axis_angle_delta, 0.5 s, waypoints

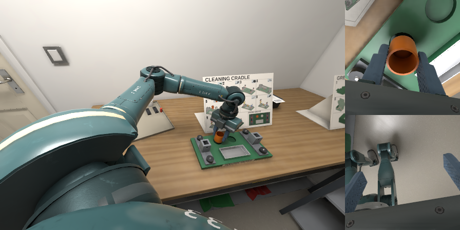R 329 -319 321, 0 0 -100, 0 -100 0, 110. L 501 206 58, 0 0 -100, -1 -100 0, 39. Base. Head 49 37. Camera 86 66 467, 52 61 -60, 76 -65 0

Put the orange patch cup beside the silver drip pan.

right position: 0.0 0.0 0.0
left position: 0.0 0.1 -1.3; gripper: 3.6
base: 0.0 0.0 0.0
